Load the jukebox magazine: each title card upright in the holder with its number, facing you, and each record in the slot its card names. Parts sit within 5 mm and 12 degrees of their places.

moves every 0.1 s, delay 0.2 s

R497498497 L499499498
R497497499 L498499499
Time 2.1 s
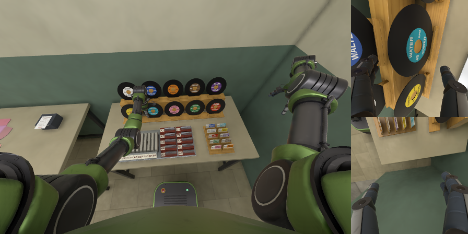C556 R662643371500600500498500600126t500425646i512574647m488574647e611567320 L442695404499588548501548412126t500575645i512426647m488426647e444633306

R496495502501499499500 L497498499501500500500
R494490509503497498500 L496496500502500499500
R492484517505494497500 L494493501503500499500
R489477527507492497500 L492490502504502498500
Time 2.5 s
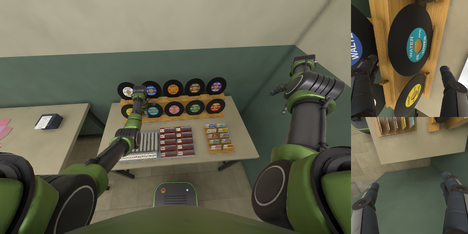C556 R662642372501600501497499600126t500425646i512574647m488574647e610568320 L442695404499587548501549413126t500575645i512426647m488426647e443633305

R484472536508489496500 L490488503505504497500
R478472542509487495500 L490485503506507496500
R471473546510485495500 L489482503507510496500
R463480547510483495500e475512515 L490479502508513496500
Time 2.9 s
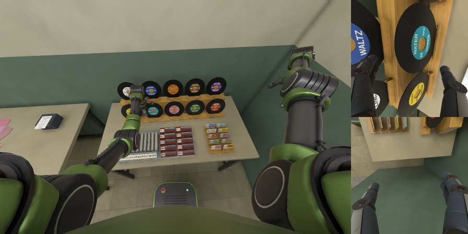C556 R659635383504600509487492599126t500425646i512574647m488574647e608567322 L440692405503585552500552415126t500575645i512426647m488426647e442634304

R457489545509481496500e471523514 L491478500509515496500e491505493
R451503538507481497500 L492477499509517497500
R447515531505481498500 L493477497509518497500
R444524524503481498500 L493475496510519498500
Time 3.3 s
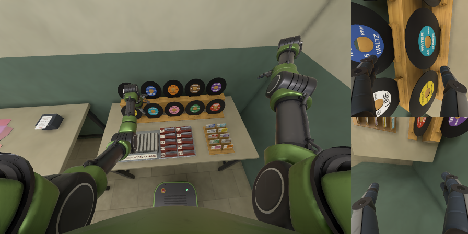C556 R648630400506598520467483593126t500425646i512574647m488574647e600572327 L437686406515580558490560421126t500575645i512426647m488426647e439636302

R442530519502481499500 L493476494510519499500
R441532514502481499500 L492476492510519499500
R440532510501481499500 L492475491510519500500
R439532505501481498500 L492476488510519501500
